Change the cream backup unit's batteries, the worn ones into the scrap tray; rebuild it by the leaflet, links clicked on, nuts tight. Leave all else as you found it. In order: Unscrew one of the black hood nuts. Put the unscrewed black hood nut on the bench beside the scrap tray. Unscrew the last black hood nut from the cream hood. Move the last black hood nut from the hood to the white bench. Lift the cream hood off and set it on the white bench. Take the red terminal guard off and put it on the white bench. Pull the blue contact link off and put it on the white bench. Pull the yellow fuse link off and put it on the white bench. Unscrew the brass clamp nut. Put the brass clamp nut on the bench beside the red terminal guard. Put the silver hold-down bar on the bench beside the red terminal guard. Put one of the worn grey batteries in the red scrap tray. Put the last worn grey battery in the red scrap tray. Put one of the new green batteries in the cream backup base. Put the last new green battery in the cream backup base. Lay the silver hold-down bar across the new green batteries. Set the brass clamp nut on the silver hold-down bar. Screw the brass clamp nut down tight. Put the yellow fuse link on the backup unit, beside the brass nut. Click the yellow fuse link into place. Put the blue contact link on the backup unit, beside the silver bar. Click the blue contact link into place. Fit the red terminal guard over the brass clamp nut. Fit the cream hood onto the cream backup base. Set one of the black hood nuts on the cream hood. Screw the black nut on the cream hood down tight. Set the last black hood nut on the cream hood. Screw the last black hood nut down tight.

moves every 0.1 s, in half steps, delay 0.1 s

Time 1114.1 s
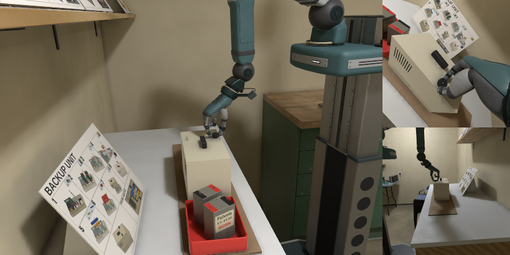C521 R516604503500600502405501469010t515530624i515565625m506544569e547463516

Rt501505499i501495499m500500497
Rm500500497
hold
Rm500501499
hold
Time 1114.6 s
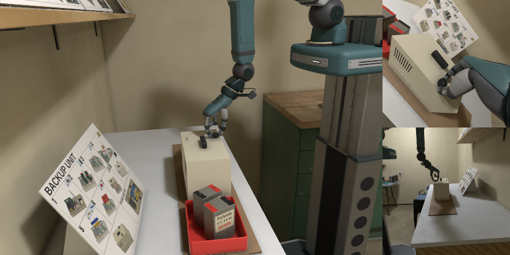C521 R516604503500600502405501469011t515529624i515565626m507545565e547463516

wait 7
Rt501509498i501491498m500500501
Rt500497500i500503500m500500502
Rt499495500i501505500m500500503
Rt494496500i506504500m500500503
Rt488501500i511499500
Rt485506500i514494500m500500502
Rt489508500i511492500m500500502
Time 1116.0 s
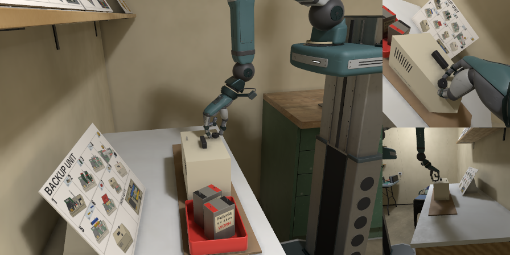C521 R516604503500600502405501469016t509526624i521569626m507545569e547463516

Rt497509500i503491499
Rt506512499i496489498
Rt511514498i493486496m500500501
Rt512508499i494489497
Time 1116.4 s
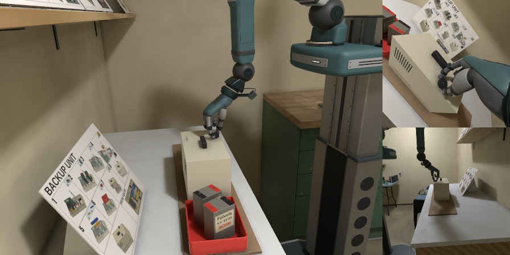C521 R516604503500600502405501469001t501536624i530560625m507545571e547463516

Ri494490496
Rt511507499i493490496m500500501
Rt512508498i493490496
Rt512509497i493490496
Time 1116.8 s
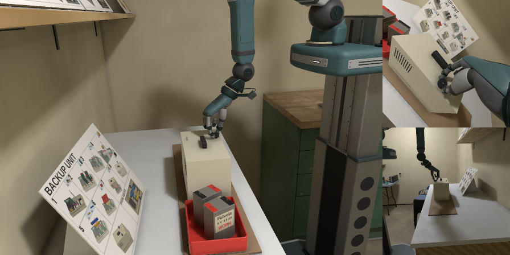C521 R516604503500600502405501469002t504535625i528560626m507544571e547463516

Rt513510496i493489495
Ri494488495
Rt512512496i495487496
hold
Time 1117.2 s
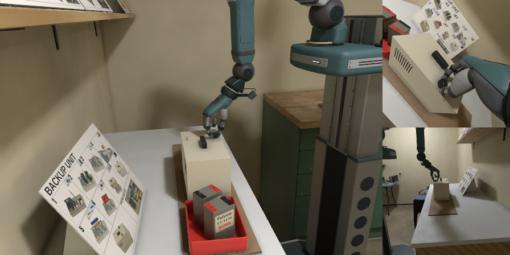C521 R516604503500600502405501469008t509532624i520564626m507544572e547463516

Rt507498500i497502500
Rt506495500i498504500
Rt506494500i499505500
Rt499496500i502503500
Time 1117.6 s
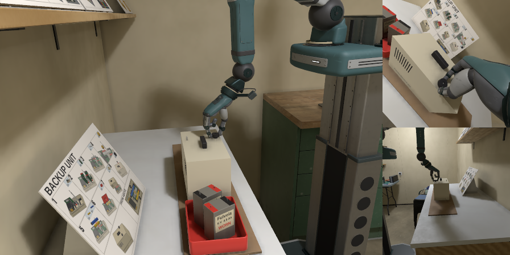C521 R516604503500600502405501469012t514528624i515567626m507545572e547463516

Rt490500500i509500500
Rt484505500i514496500
Rt485508500i514493500
Rt493509500i508492499
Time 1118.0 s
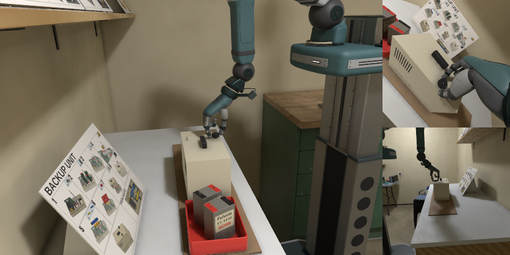C521 R516604503500600502405501469015t506526624i524568626m507545572e547463516

Rt502511499i499490498
Rt510513498i494487496
Rt511513498i493486496
Rt511507499i494490497
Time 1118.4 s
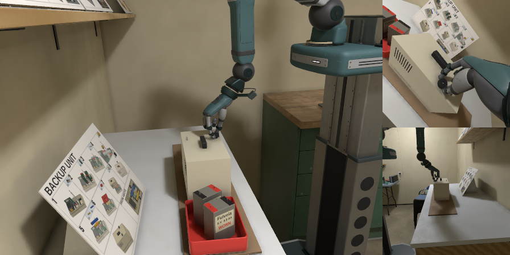C521 R516604503500600502405501469000t501537624i530560625m507545572e547463516

Rt511506499i493490497
Rt512507498
Rt513508498i493490496
Rt515508497i493490495
